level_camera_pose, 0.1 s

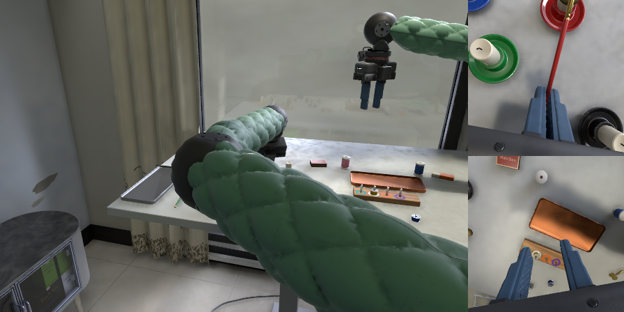R 401 215 972, 0 100 0, 93 0 36, 34. L 95 434 1018, -5 90 44, 99 0 13, 3. Camera 457, 0 36 93, 100 1 0
R600554493500600500593500536034 L524609504495590544599500513003

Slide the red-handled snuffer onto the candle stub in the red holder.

L524609504494590544599500513040
